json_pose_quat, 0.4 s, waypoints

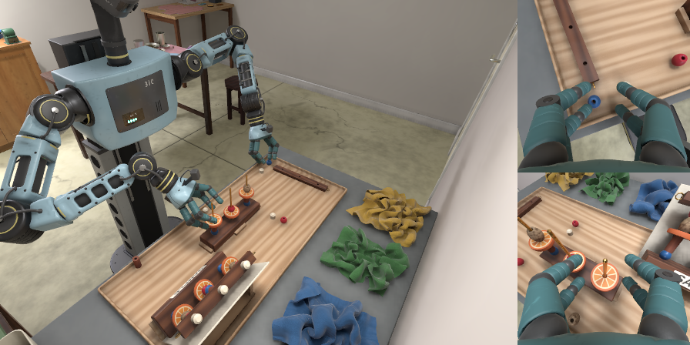R 476 -86 123, 65 37 -66, 50 -87 0, 56, tips 19 -36 131, 19 36 131, -19 36 131, -19 -37 131. L 390 306 43, 48 -18 -86, -35 -94 0, 33, tips 19 25 131, 19 -25 131, -19 -25 131, -19 25 131. Base. Camera 910 -486 736, -45 64 -63, 81 59 2
{"right": {"position": [0.476, -0.086, 0.123], "rotation": [0.105, -0.882, -0.234, -0.396], "gripper": 0.056, "thumb": [0.019, -0.036, 0.131], "index": [0.019, 0.036, 0.131], "middle": [-0.019, 0.036, 0.131], "ring": [-0.019, -0.037, 0.131]}, "left": {"position": [0.390, 0.306, 0.043], "rotation": [0.049, 0.949, -0.169, 0.264], "gripper": 0.033, "thumb": [0.019, 0.025, 0.131], "index": [0.019, -0.025, 0.131], "middle": [-0.019, -0.025, 0.131], "ring": [-0.019, 0.025, 0.131]}, "base": [0.000, 0.000, 0.000]}

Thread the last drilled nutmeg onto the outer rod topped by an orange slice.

{"right": {"position": [0.411, -0.074, 0.107], "rotation": [0.060, -0.932, -0.184, -0.305], "gripper": 0.057}, "left": {"position": [0.390, 0.306, 0.044], "middle": [-0.019, -0.024, 0.131], "ring": [-0.019, 0.025, 0.130]}}
